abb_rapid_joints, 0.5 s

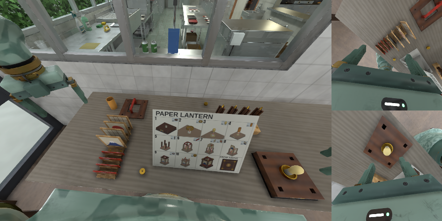R joints 67 106 -77 115 -115 89 112, 282 -535 1007, 0 -1 -100, -78 62 -1, 68. L joints 125 80 -105 124 -120 123 -143, 349 364 1136, 0 0 -100, 57 -82 0, 110. Torso joints 377. Base. Camera 129 6 1409, 64 5 -77, 8 -100 0
T_ROB_R: MoveAbsJ [67.1,106.2,-76.5,114.9,-115.3,88.6,111.9], vmax, fine, tool0;
T_ROB_R: g_MoveTo 68.4;
T_ROB_L: MoveAbsJ [124.9,79.9,-104.6,124.3,-120.0,123.3,-143.2], vmax, fine, tool0;
T_ROB_L: g_MoveTo 110.0;
Set_torso [377.2];
Set_base [0.0,0.0,0.0];

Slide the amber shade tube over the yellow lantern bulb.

T_ROB_R: MoveAbsJ [65.7,108.5,-58.0,114.1,-115.8,109.4,101.4], vmax, fine, tool0;
Set_base [0.0,-0.1,0.0];
